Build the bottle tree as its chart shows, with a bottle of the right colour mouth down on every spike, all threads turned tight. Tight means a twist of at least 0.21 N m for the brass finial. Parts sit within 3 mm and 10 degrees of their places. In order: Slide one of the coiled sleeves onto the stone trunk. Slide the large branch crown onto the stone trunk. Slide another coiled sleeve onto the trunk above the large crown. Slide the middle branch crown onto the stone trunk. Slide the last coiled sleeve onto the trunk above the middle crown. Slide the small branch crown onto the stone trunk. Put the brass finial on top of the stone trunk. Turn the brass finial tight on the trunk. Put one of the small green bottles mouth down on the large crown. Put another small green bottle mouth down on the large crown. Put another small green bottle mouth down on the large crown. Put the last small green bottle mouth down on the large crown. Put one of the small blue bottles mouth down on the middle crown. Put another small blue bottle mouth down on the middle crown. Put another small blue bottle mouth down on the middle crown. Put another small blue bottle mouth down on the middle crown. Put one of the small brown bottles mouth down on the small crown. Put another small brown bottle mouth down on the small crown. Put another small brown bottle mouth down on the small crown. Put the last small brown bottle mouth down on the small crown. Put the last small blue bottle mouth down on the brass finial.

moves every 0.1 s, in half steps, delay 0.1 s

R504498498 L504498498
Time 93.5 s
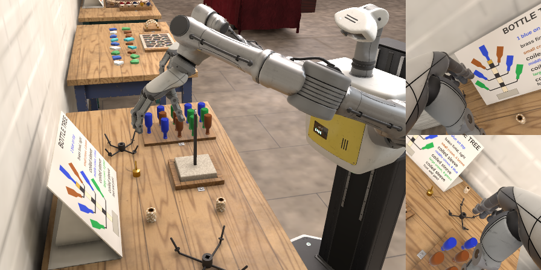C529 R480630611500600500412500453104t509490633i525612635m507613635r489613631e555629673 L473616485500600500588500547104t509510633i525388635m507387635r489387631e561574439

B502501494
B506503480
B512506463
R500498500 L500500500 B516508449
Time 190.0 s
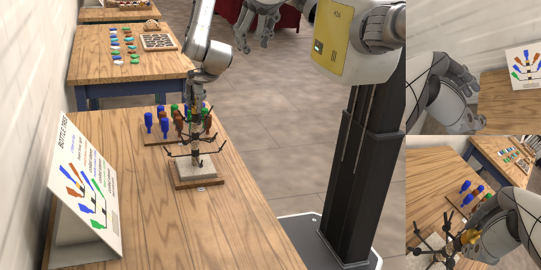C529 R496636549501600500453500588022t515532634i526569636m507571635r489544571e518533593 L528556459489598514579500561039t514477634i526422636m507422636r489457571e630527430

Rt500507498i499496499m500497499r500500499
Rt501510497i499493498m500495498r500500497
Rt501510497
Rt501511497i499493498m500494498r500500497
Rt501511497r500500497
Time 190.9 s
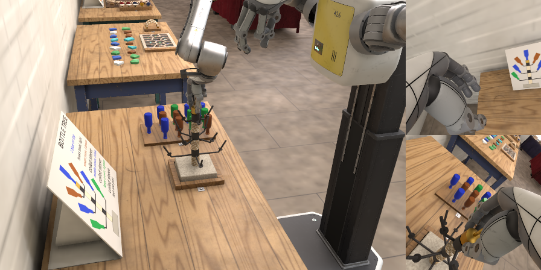C529 R496636549500600500469500595020t516534634i526569635m507570635r489544565e517535592 L528556459489598514579500561039t514477634i526422636m507422636r489457571e630527430

R505500503500604500500t501515495i498491498m499493497r500501497
R507498503498604500500t501515495
R507498503498604500500t501515495r500501498
R507498503498604498500t501515495i498491497e479538539
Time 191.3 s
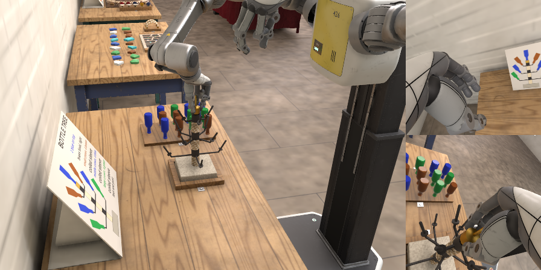C529 R496636549500600500547500588019t516534634i526569636m506569634r489545562e513547595 L528556459489599514579500561039t514477634i526422636m507422636r489457571e630527430

R506500501498604498500t501515495r500501499
R506500501498604498500t501516495
R508498500498604498500t501516495m500496499
R508498499498604498500t501516495
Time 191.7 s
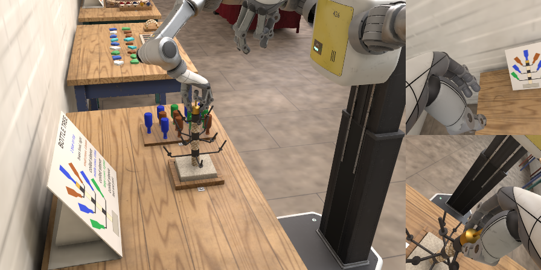C529 R496636549500600501598500518019t516533634i526568635m506567634r489546560e508553607 L528556459489598514579500561039t514477634i526422636m507422636r489457571e630527430

R508498499498604500500t501517495
R506498499496604501500t501517495i499494498m500497499e492484597
R506500499496604501500t501517495
R506500499496604501500t501517495
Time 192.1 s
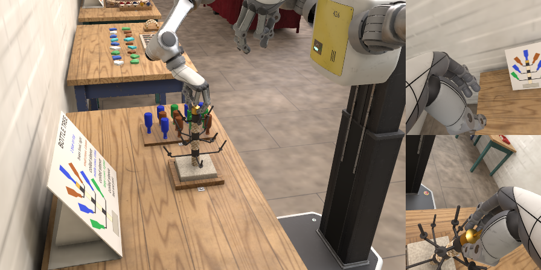C529 R496636548500600501587501450019t516532634i526567635m506567634r489546560e505550628 L528556459489598514579500561039t514477634i526422636m507422636r489457571e631527430

R504498499496606501500t501517495
R504498497496606501500t501517495
R504500497496604501500t501517495
R505498495498604500500t501517495
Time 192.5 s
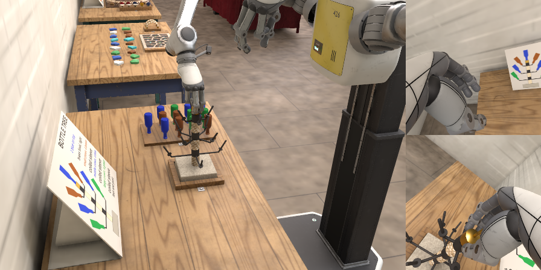C529 R496636548501600501514501401019t516532634i526567635m506567634r489546560e507540642 L528555459489599514579500561039t514477634i526422636m507422636r489457571e630527430

R505498495498604500500t501517495
R503498495498604502500t501518495e536412398
R502498498501604504500t501517495e531442403
R498498502503604504500t501517495e516480424
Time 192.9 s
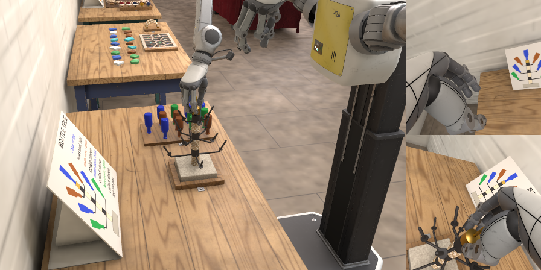C529 R496636547503600498439500421019t516532634i526567635m506567634r489546560e513520628 L528555459490599514579500561039t514477634i526422636m507422636r489457571e630527430

R497500507503604504500t501517495e500514445
R499500506505604503500t501518495e486544460
R501500504505604503500t501518495e488550449
R502500502504604501500t501519495
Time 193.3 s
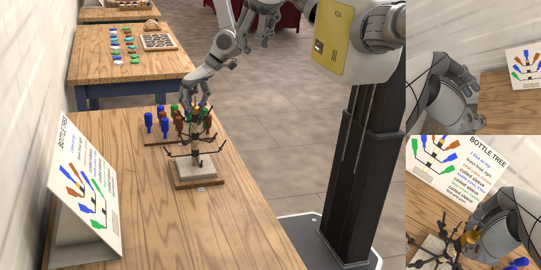C529 R496636548502600498401502489019t515532634i526567635m506567634r489546560e514522618 L528555459489599514579500561039t514477634i526422636m507422636r489457571e630527430

R504498499504604501500t501519494
R504498499504604501500t501518494e517520417
R502498500504590501500t500512497i499496499m500498499
R502498500504552501500t500502500i500498500m500498500
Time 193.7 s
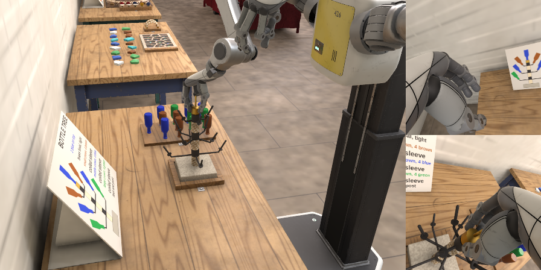C529 R496636549501600498422502563018t516534634i526568635m506569635r489546560e515527603 L528556458489598514579500561039t514477634i526422636m507422636r489457571e630527430

R500498502502518502500t500498501i500499500m500499500
Rt500498500
Rt500498500i499500500m500500499
Ri500501499m500501499
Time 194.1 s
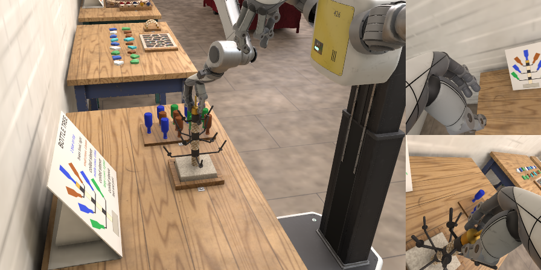C529 R496636549500600499433501575021t515531634i527568635m506569635r489546560e516529598 L528556459489599514579500561039t514477634i526422636m507422636r489457571e630527430

Rt499496500i500504500m500504500
R502496502500496500500t499493500i500509500m501508501r500498504
R500496502500464500500i499509501m501509501r500497507
R500498502500422500500i499505500m501505500r500497507
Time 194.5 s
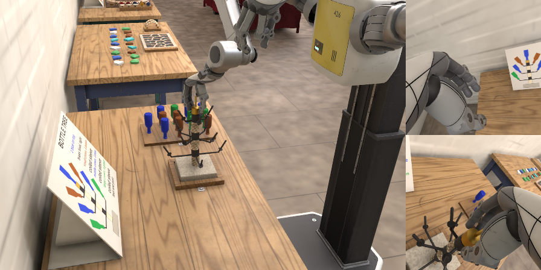C529 R496636548500600499429501571033t514526634i526575635m506576635r489545563e516529598 L528556459489598514579500561039t514477634i526422636m507422636r489457571e630527430

R501498504500398500500i500501500m500501500r500499506e489480559
R503498504498394500500i500499500m500499500r500500504
R503498504498394500500e480496589
R503498504498392500500
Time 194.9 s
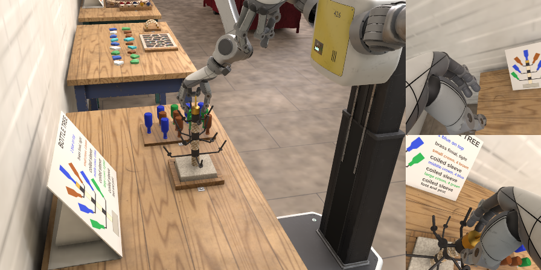C529 R496636548501600500400501505038t514524634i526578635m507578635r489543570e514525610 L528555459489598514579500561039t514477634i526422636m507422636r489457571e630527430

R503498504496394501500r500500501e482512601
R505500503496394499500
R505500503498392498500
R503498506498394500500
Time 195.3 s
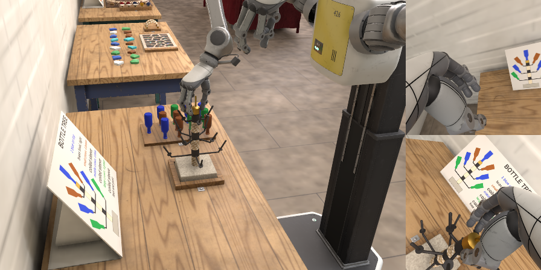C529 R496636547500600501428501431038t514524634i526577635m507578635r489543571e511526630 L528556459489598514579500561039t514477634i526422636m507422636r489457571e630527430

R501498506498394500500
R501500506498394498500
R501500504498394498500e492524489
R503498504498394498500
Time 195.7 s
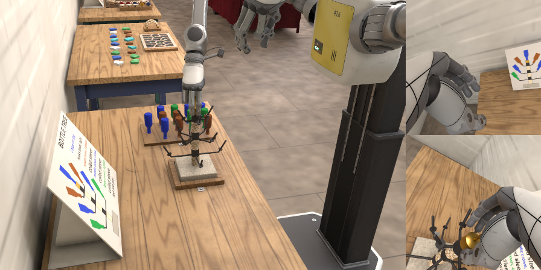C529 R497636548499600500500500400038t514524634i526577635m507578635r489543571e510529638 L528556459489598514579500561039t514477634i526422636m507422636r489457571e630527430

R501498506500394498500
R503498504500394498500e488544435
R503500504502394498500e489558429
R501500506502394500500
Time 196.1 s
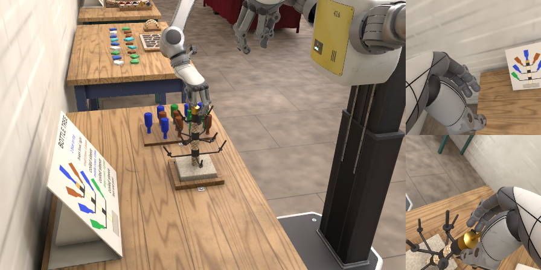C529 R497636548500600499572499431038t514523634i526577635m507578635r489543571e508536629 L528556459489599514579500561039t514477634i526422636m507422636r489457571e630527430

R501498504502396500500e502552412
R503498504502396500500
R503500504502394502500
R503500504502394502500
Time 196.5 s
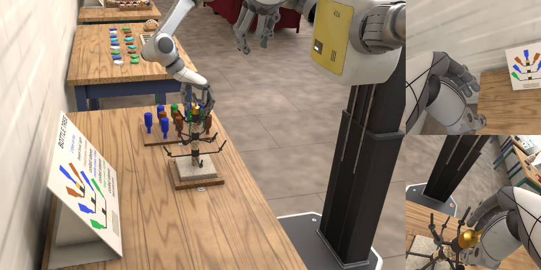C529 R497636548500600498600499493038t514523634i526577635m507578635r489543571e508546613 L528556459489599514579500561039t514477634i526422636m507422636r489457571e630527430

R503498504502394502500
R503498504502394502500
R501498504502394502500e524496443
R498496502503392504500
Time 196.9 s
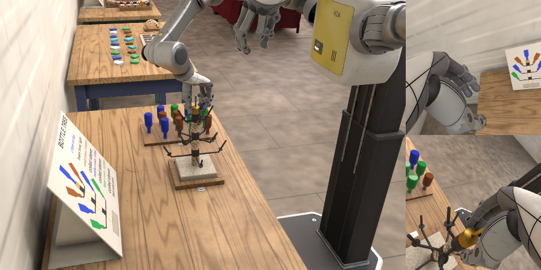C529 R497636549501600498567501574038t514523634i526577635m507578635r489543571e513546596 L528556459489599514579500561039t514477634i526422636m507422636r489457571e630527430

R500498502501394504500
R502498502500394502500t500502500i500499500e515466483
R500496502502394502500t501505500i500495500m500496500
R498496502500396502500t501505500
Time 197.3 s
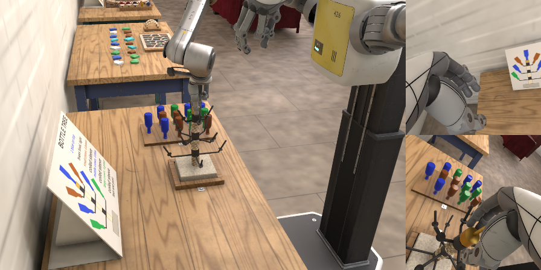C529 R496636549501600499493501600037t514524634i526577635m507578635r489543571e516539591 L528556459489598514579500561039t514477634i526422636m507422636r489457571e630527430

R502496502500430502500t501505500i500495500m500495500
R502496502500472502500t501505500i500495500m500496500
Rt501504500i500495500m500496500
Rt501504500i500495500m500495500
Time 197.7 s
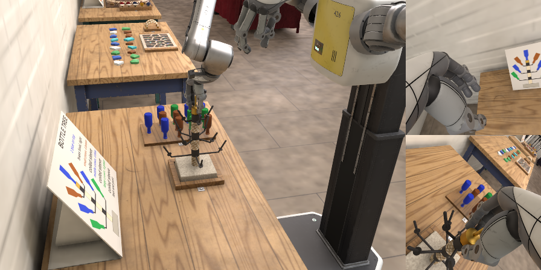C529 R496636549500600499452501588024t515531634i526570636m507572635r489543571e518532592 L528555459489598514579500561039t514477634i526422636m507422636r489457571e630527430

Rt500499500i500500499m500495500
Rt500502499i500498499m500499500
Rt501510497i499495498m500498498r500500498
Rt501514497i499493499m500496498r500500497
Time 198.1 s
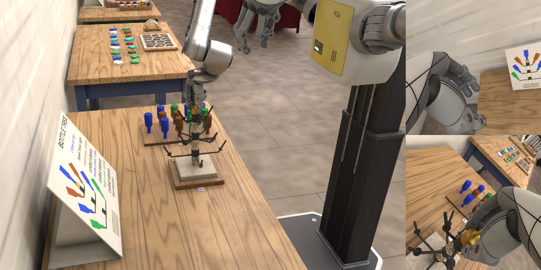C529 R496636549500600499453501588022t515531634i526569635m507570636r489543571e518532592 L528556459489598514579500561039t514477634i526422636m507422636r489457571e630527430

Rt501513497m500495498r500500497
Rt501512497i499493498r500500497
R503500504500504500500t501512497i499492498m500494498r500500497
R503500504500536500500t501512497r500500497
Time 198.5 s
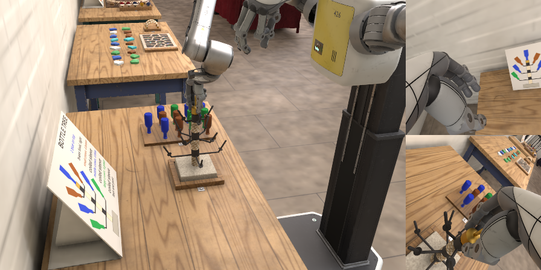C529 R496636549500600499453501588020t516533634i526569635m507570635r489543567e518532592 L528556459489598514579500561039t514477634i526422636m507422636r489457571e630527430

R503500504500578498500t501512496r500500497
R503500504500600498500t501514496i498492498m499494498r500501497
R505500503500604500500t501516495i498491497m499493497r500501497
R505500503500604500500t501516495
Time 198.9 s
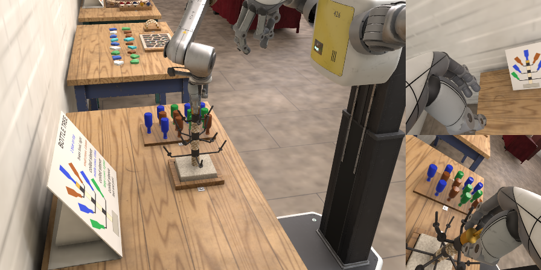C529 R496636549500600500510500599020t516533634i526569636m507570635r489544563e516540591 L528556459489598514579500561039t514477634i526422636m507422636r489457571e630527430

R507500503500606498500t501516495r500501498
R507500503498606498500t501516495
R509500502498604498500t501516495r500502499
R508500500498604498500t501517495e477522561
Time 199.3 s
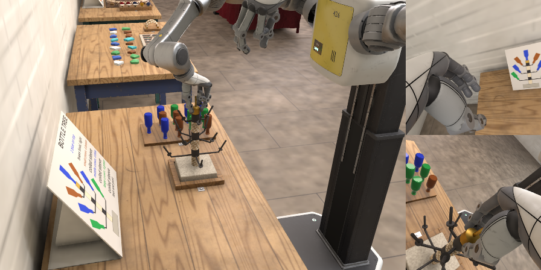C529 R496636549500600500578500562019t516533634i526568635m506568634r489545561e511550598 L528556459489599514579500561039t514477634i526422636m507422636r489457571e630527430

R508500500498606498500t501517495
R508500500498606498500t501517495m500496499
R508498499498604498500t501517495
R508498499498606498500t501518495
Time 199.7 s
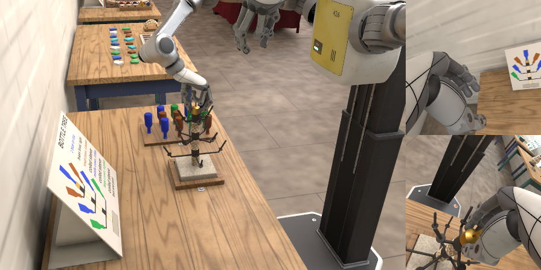C529 R496636549499600501599501487019t515532634i526567635m506567634r489546561e506552615 L528556459489598514579500561039t514477634i526422636m507422636r489457571e630527430

R506500499498606498500t501518495
R506500499496606499500t502518495i498493498e502474587
R506500499496606499500t502518494
R506500497496606501500t502518495
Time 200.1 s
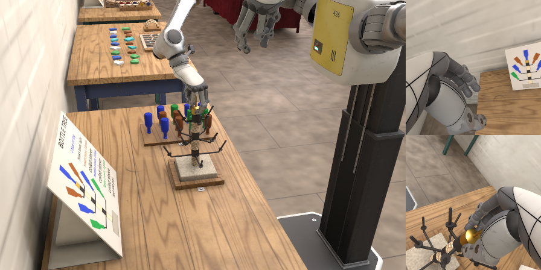C529 R496636548500600501559501419019t515531634i526567635m506567634r489546561e505546635 L528555459489598514579500561039t514477634i526422636m507422636r489457571e631527430

R504500497498604500500t502518495
R505500495498604500500t502519495
R505498495498604500500t502519495
R503498495498606500500t502519495
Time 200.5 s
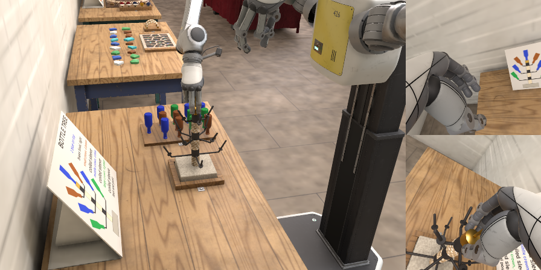C529 R496636548501600501483501401019t515531634i525566635m506567634r489546561e509532639 L528555459489599514579500561039t514477634i526422636m507422636r489457571e630527430

R501498496498606502500t502519495e529436405
R500498498501604504500t501519495e518472423
R499500504503606504500t501519495e503506442
R497502507503606504500t501519494i499494498e488538459
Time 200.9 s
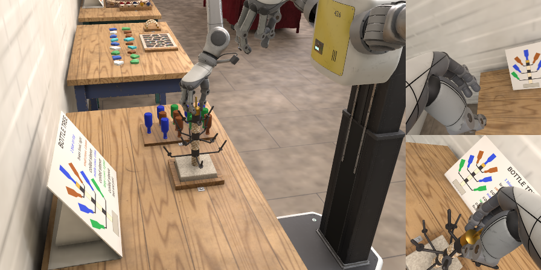C529 R496636547502600499418501443020t515530635i525566635m506567634r489546561e515518623 L528556459489598514579500561039t514477634i526422636m507422636r489457571e630527430

R499502506502606502500t501519494m500498499e482556461
R501500504502604502500t501519494
R504498499504604501500t501520494i499495499m500497499
R504498499504606501500t501520494
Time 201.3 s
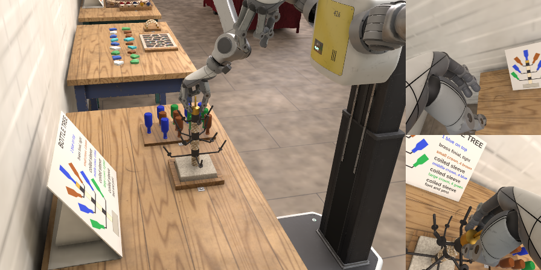C529 R496636549502600498401502510020t515531634i525566635m506567634r489546561e513526614 L528555459490599513579500561039t514477634i526422636m507422636r489457571e630527430

R502498500504602501500t501517495m500497499
R502500502504570501500t500505499i500497499m500497499
R503498504502530500500t499497500i500500499m500498499
Rm500498499
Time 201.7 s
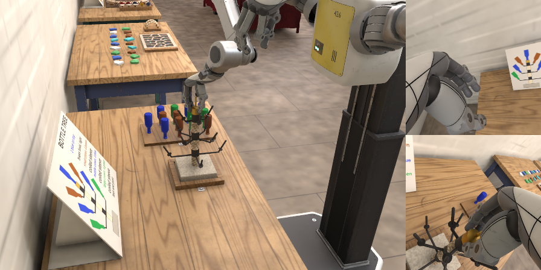C529 R496636548500600499432501573019t516533634i526567635m506570635r489546561e515531601 L528556458489598514579500561039t514477634i526422636m507422636r489457571e630527430

Rt500497500i500501500m500499499
Rt500498500i500501500
R504498501t500497500i500503500m500501500
Rt499494500i500508500m500505500r500499502
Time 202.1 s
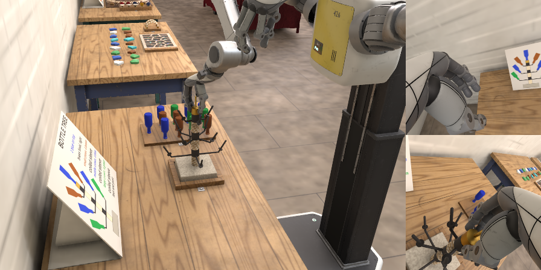C529 R496636548501600500433501574024t515529634i526569635m506571635r489546561e515531600 L528555459489598514579500561039t514477634i526422636m507422636r489457571e630527430

R502498502500478502500i500510500m500508500r500499505e501494504
R500498502500436502500i500507500m500508500r500497507
R501498504498408500500i500502500m500503500r500498507e490480553
R501498506498398500500r500499505
